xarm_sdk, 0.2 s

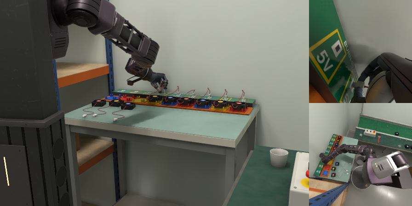R 615 -294 32, -7 -61 -79, 96 -26 12, 4, tips 14 26 90, 15 48 92, 5 38 53, -9 36 47, -19 35 43. Base. Camera -884 -584 379, 94 22 -25, 22 -98 -3
arm.set_servo_cartesian([615.3, -293.9, 32.1, 171.5, 37.3, 69.6])
arm.set_gripper_position(41)
arm.move_thumb(13.9, 26.2, 90.1)
arm.move_index(15.3, 47.6, 91.9)
arm.move_middle(5.4, 37.7, 53.1)
arm.move_ring(-8.5, 36.4, 47.1)
arm.move_little(-18.5, 35.5, 43.0)
base.move(0.0, 0.0, 0.0)

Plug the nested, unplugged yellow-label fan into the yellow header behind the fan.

arm.set_servo_cartesian([615.9, -292.3, 30.5, 171.6, 37.3, 69.7])
arm.set_gripper_position(0)
arm.move_thumb(15.8, 33.1, 87.2)
arm.move_index(16.8, 39.5, 87.0)
arm.move_middle(5.4, 37.7, 53.0)
arm.move_ring(-8.6, 36.4, 46.9)
arm.move_little(-17.9, 34.8, 43.6)
